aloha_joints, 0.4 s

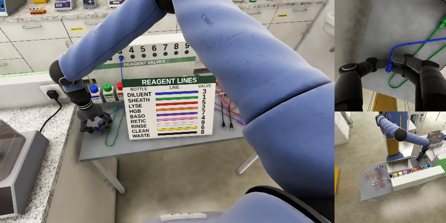R joints 102 -4 -121 95 -58 9 -97, 662 201 822, 0 0 -100, 26 -97 0, 6, tips 0 -16 158, 15 12 160, -15 13 161. Torso joints 697. Base. Camera 132 -21 1508, 62 -16 -77, -25 -97 0
[1.782, -0.065, -2.108, 1.662, -1.009, 0.159, -1.689, 0.04, 0.000, -0.016, 0.158, 0.015, 0.012, 0.160, -0.015, 0.013, 0.161, 0.697, 0.000, 0.000, 0.000]

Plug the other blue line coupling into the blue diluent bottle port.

[1.787, -0.065, -2.105, 1.664, -1.013, 0.164, -1.688, 0.00, 0.000, -0.008, 0.154, 0.015, 0.005, 0.157, -0.015, 0.005, 0.157, 0.697, 0.000, 0.000, 0.000]
